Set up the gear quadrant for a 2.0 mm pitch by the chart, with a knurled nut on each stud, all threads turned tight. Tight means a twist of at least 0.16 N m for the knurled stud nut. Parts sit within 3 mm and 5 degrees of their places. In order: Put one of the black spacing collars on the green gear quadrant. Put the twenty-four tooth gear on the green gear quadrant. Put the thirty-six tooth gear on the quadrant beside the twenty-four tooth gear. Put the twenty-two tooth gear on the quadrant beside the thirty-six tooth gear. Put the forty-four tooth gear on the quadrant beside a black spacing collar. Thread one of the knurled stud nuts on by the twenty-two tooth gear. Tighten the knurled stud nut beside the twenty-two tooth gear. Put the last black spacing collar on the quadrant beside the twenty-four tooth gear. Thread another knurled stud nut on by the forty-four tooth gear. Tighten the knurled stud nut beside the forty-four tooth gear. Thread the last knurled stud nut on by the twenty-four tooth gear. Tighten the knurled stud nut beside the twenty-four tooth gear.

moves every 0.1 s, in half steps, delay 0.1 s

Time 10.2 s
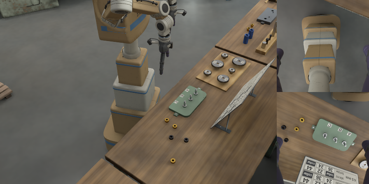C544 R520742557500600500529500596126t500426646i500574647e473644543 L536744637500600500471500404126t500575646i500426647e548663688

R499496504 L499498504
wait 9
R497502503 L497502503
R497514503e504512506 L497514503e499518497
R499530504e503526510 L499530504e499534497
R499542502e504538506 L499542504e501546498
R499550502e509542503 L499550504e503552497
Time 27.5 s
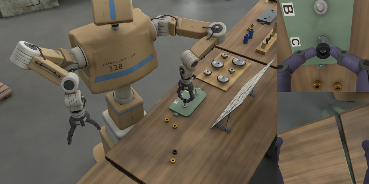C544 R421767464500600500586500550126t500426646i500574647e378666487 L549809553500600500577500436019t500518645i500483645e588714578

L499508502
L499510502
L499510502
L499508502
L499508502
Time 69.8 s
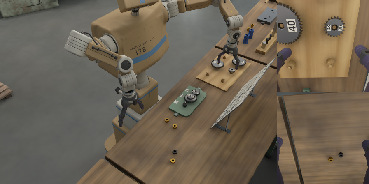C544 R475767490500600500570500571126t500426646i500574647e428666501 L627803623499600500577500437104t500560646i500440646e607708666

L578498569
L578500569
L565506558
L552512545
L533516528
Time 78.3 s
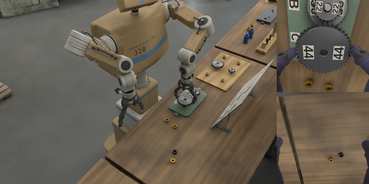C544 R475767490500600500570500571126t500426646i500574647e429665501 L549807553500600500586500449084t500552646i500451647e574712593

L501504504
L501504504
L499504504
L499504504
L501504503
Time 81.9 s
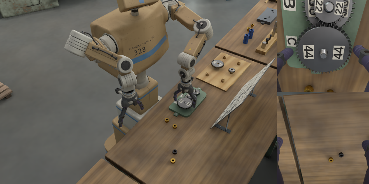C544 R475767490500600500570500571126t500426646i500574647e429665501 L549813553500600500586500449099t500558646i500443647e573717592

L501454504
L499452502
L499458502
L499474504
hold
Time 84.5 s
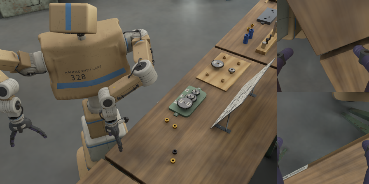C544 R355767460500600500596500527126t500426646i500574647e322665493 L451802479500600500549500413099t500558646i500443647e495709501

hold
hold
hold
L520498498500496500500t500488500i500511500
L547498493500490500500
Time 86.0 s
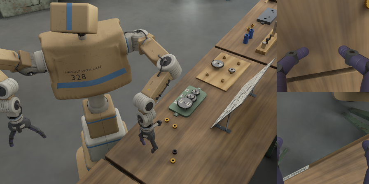C544 R355767460500600500596500527126t500426646i500574647e320665493 L495803468499600500565501424047t500533646i500470647e522709509

L598506481498490499500t500488498i500513497
L591516482499490497500t500498501i500494502
L565530489499488497500
L535542495498488499500
L515542499500490500500
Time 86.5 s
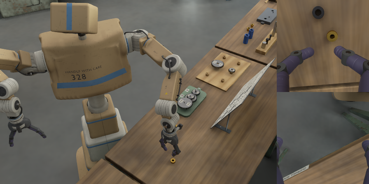C544 R355767460500600500596500527126t500426646i500574647e320665493 L520807463500600500573501432035t500527646i500476646e527712511

L504530501498490499500
L499514504
hold
hold
hold
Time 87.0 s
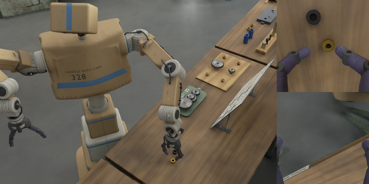C544 R355767460500600500596500527126t500426646i500574647e320665493 L522814463500600500577500437040t500528646i500472647e526718511

hold
L499496502
L497496503
L497498503
hold
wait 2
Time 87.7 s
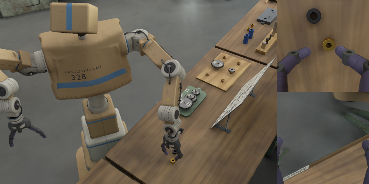C544 R355767460500600500596500527126t500426646i500574647e320665493 L521814462500600500577500437040t500528646i500472647e526718511

L505508498
L509518492
L508526494
L505528498501500498500t500495500i500505500
L502522501t500496499i500506498
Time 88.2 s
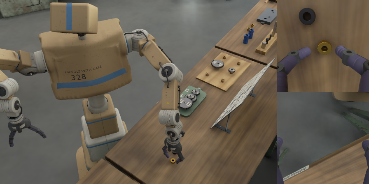C544 R355767460500600500596500527126t500426646i500574647e320665493 L523819461500600500577500436039t500528646i500472647e523721509

L501510503t500496500i500504500
L501504504t500496499i500507498
Lt500501500i500499500
Lt500500501i500499500
Lt500497501i500502501
Li500503501
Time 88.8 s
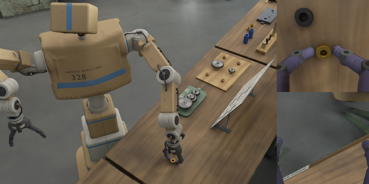C544 R355767460500600500596500527126t500426646i500574647e320665493 L523822460500600500577500436029t500524646i500478646e521724509

Lt500494500i500504501
Lt500494500i500505500
Lt500498499i500502499
Lt500494497i500509496
Lt500490495i500517493
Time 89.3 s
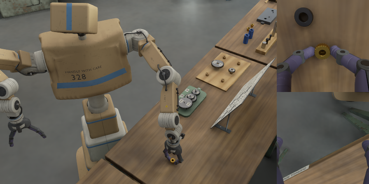C544 R355767460500600500596500527126t500426646i500574647e320665493 L523822460500600500577500437022t500519647i500480647e521724509

Lt500487495i500520492
hold
hold
L501486504
L501472504
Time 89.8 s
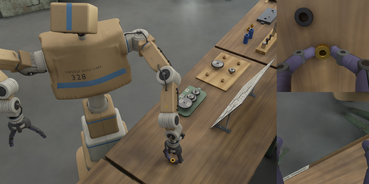C544 R355767460500600500596500527126t500426646i500574647e320665493 L523822460500600500577500436020t500518646i500482646e521724509

L501458504
L498446506e508460501
L498438506
L501436504
L501448504
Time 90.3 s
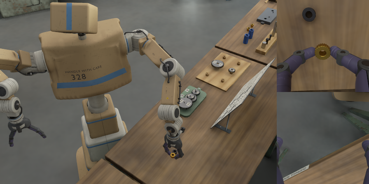C544 R355767460500600500596500527126t500426646i500574647e320665493 L523809460501600500577500437020t500518646i500482646e525715510

L501458504
L499478504
hold
hold
hold
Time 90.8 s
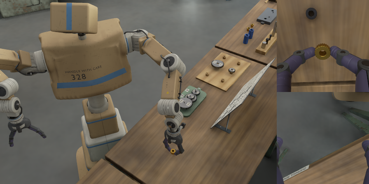C544 R355767460500600500596500527126t500426646i500574647e320665493 L523802460500600500577500437020t500518646i500482646e526710511

hold
B499500510
B498501527
B497501543
B496502554
B495503558
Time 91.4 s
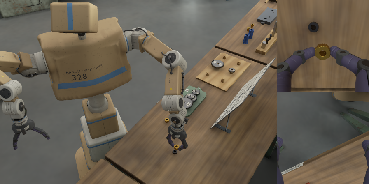C544 R360767457500600500595500532126t500426646i500574647e326665486 L528802467500600500581500441020t500518646i500482646e529710520

B496502554
L499496504 B497501543
B498501526
hold
hold
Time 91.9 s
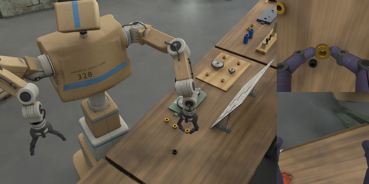C544 R382767451500600500587500549126t500426646i500574647e340665474 L544802492500600500590500457020t500518646i500482646e535710541

hold
hold
hold
L506498525500502500500
L513498549500506500500
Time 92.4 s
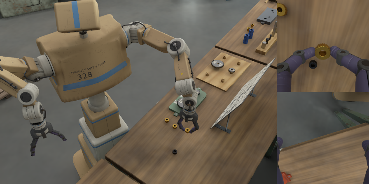C544 R382767450500600500587500550126t500426646i500574647e340665474 L544802492500600500590500457020t500518646i500482646e535710541

L518496570500508500500
L524496584500508500500
L526498596499506502500
L528498603499506502500
L530498603500508500500
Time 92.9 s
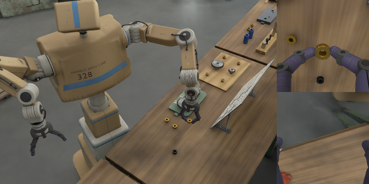C544 R382767451500600500587500550126t500426646i500574647e340665474 L550802510500600500588500452020t500518646i500482646e548707559

L529498601502508501500
L527498600502506501500
L527498600502506501500
L528498603502508501500
L528498603500508500500
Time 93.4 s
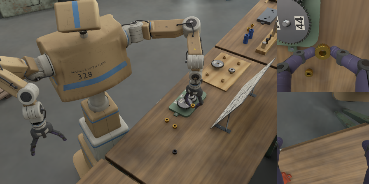C544 R382767451500600500587500550126t500426646i500574647e340665473 L558802538500600500584500446020t500518646i500482646e556707586

L527498600500506500500
L525500600502506501500
L523500588502508501500
L518500570500508500500
L514502551501506498500
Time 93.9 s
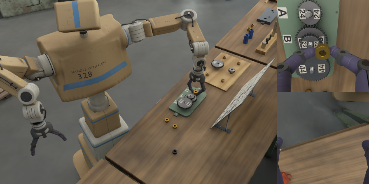C544 R382767451500600500587500550126t500426646i500574647e340665473 L565803563500600500581500441020t500518646i500482646e554712612

L508504532501506498500
L501500515
hold
hold
hold
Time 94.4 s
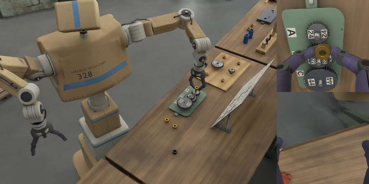C544 R382767451500600500587500550126t500426646i500574647e341665473 L568804573500600500578500437020t500518646i500482646e552714619

L484498490
L469500479
L461502472
L461502472
L471504479
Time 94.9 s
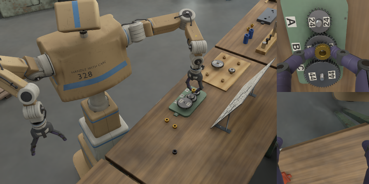C544 R382767451500600500587500550126t500426646i500574647e341665473 L562805568500600500578500437020t500518646i500482646e553713616

L484506492
L492504497
hold
hold
hold
L497498501
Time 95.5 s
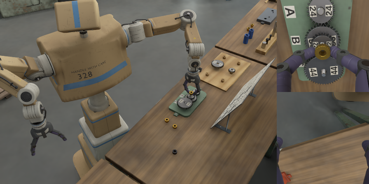C544 R382767451500600500587500550126t500426646i500574647e340665473 L560806566500600500578500437020t500518646i500482646e554713613

L497502501
L497504501
L497504501
L499504502
L499506502
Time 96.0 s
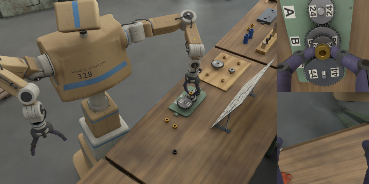C544 R382767451500600500587500550126t500426646i500574647e340665473 L559808566500600500578500437020t500518646i500482646e554713613

L497504501
hold
hold
L499498502502546501500t500485494i500522491
L497498501502594501500t500482492i500526488
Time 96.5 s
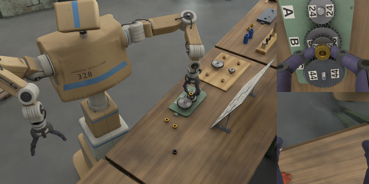C544 R382767451500600500587500550126t500426646i500574647e340665473 L559809566500600500574500433020t500518646i500482646e554714612

L497498501500608500500i500527488
L497498501498610499500t500481492i500527487
L497498503498608499500
L497498503500608500500
L497498503500610500500
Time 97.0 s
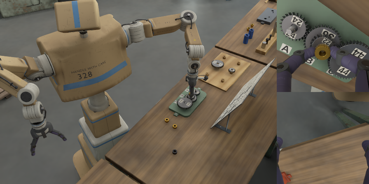C544 R382767451500600500587500550126t500426646i500574647e340665473 L559809566500600500482500402019t500518645i500482646e554714612

L497498503500612500500
L497498503500610500500
L497498503500604500500
L497498503500572500500
L497498501500538500500
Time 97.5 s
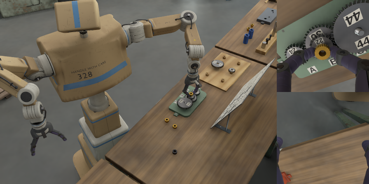C544 R382767451500600500587500550126t500426646i500574647e340665473 L559809566500600500408500461019t500518645i500482646e554714612

L497498501500516500500
hold
hold
L497498501500502500500t500486495i500521492
L499498502500504500500t500495499i500508498
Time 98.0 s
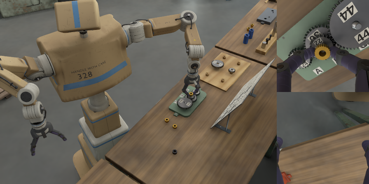C544 R382767451500600500587500550126t500426646i500574647e340665473 L559809566500600500404500472019t500518645i500482646e554714612

L499498502500504500500t500501500i500499500
Lt500503500i500497500
L497498501500490500500t500504500i500495500
L497498501500474500500t500506500i500494500
L498498499500442500500
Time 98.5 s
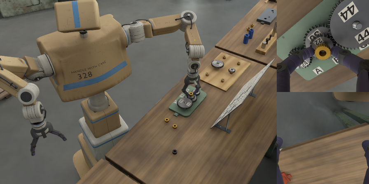C544 R382767451500600500587500550126t500426646i500574647e340665473 L559809566500600500405500469027t500522646i500478646e554714612

L498496499500410500500
L497496501501394498500
L497496501501394498500
L498496499498394499500
L499498502500394500500e501496498
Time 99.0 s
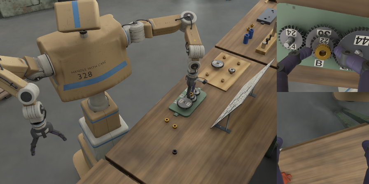C544 R382767451500600500587500550126t500426646i500574647e340665473 L559809566500600500463500407035t500526646i500474646e554715612

L499498502500394500500
L498496499501392498500
L497496501501392498500
L497496501500394500500
L497498501500392500500
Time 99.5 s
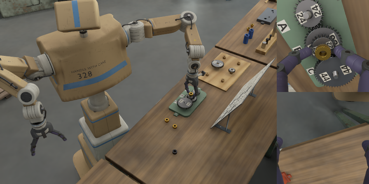C544 R382767451500600500587500550126t500426646i500574647e341665473 L559809566500600500559500419035t500526646i500474646e554715612

L497498501500394500500
L497498501500394500500
Re502500501 L499496502500392500500e501496496
L499496502501394498500
L498496499501394498500
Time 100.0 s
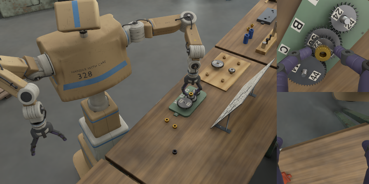C544 R382767451500600500587500550126t500426646i500574647e341665473 L559809566500600500600500508035t500526646i500474646e554715613

L497498501500394500500
L497498501500394500500
L497496501500392500500
L497496501500392500500
L497496501498394499500
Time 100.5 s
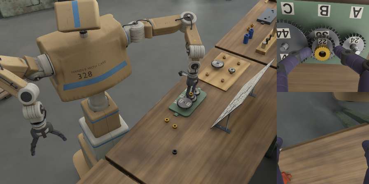C544 R382767451500600500587500550126t500426646i500574647e341665473 L559809566500600501547499589035t500526646i500474646e554716613

L497498501498392499500e503496499
L497498501500392500500
L498496499500392500500
L497496501500394500500
L497498501500396500500t500495500i500504500
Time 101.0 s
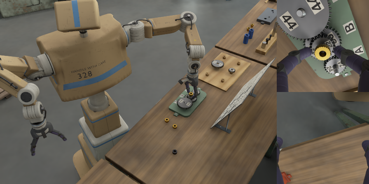C544 R382767451500600500587500550126t500426646i500574647e341665473 L559809566500600500449500586035t500526646i500474646e554716613

L497498501500394500500
L497496501501400498500t500495500
L497496501501438498500t500495500i500504500
L497498501498474499500t500495500i500504500
Lt500495500
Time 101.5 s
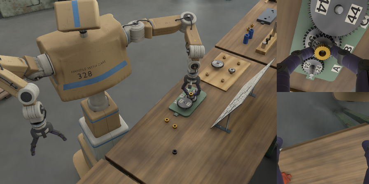C544 R382767451500600500587500550126t500426646i500574647e341665473 L559809566500600501403500525024t500519646i500479646e554716613

L498496499500498500500t500499499i500501500
Lt500492497i500511497
Lt500485493i500522491
L499498502500510500500t500480491i500527487
L499496502500548500500i500526488
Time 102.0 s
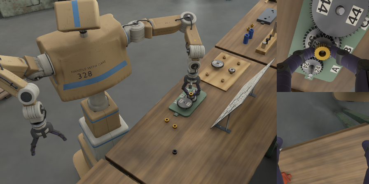C544 R382767451500600500587500550126t500426646i500574647e341665473 L559809566500600501403500525020t500518646i500481646e554716613

L497496501500588500500t500480491i500526488
L497496501500606500500
L497496501500608500500
L497496501500610500500
L497496501500612500500
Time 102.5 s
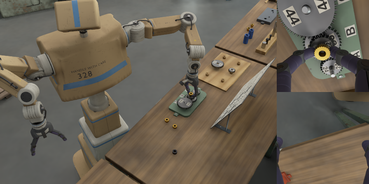C544 R382767451500600500587500550126t500426646i500574647e341665473 L559809566500600501446500584019t500517646i500482646e554717613

L497496501500608500500
L497496501500608500500
L497496501500610500500
L497496501500612500500e504494495
L497496501500610500500
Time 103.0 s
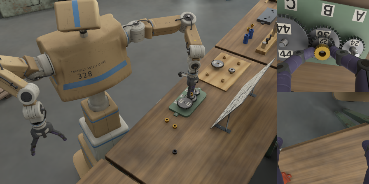C544 R382767451500600500587500550126t500426646i500574647e341665473 L559810566500600500555500583019t500517645i500482646e554717613

L497496501500608500500
L497496503500610500500
L497496503500612500500
L497496503501612498500
L497496503501612498500
